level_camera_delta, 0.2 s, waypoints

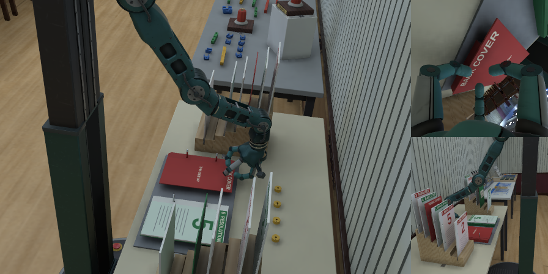R 146 1112 1394, -60 80 9, -79 -60 9, 36, tips 0 -25 136, 24 14 137, -23 13 137. Base. Camera 1900, 3 57 82, 100 -6 0

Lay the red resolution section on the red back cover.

R509500499500500500494t500501501i497498500m503499500 B500500500
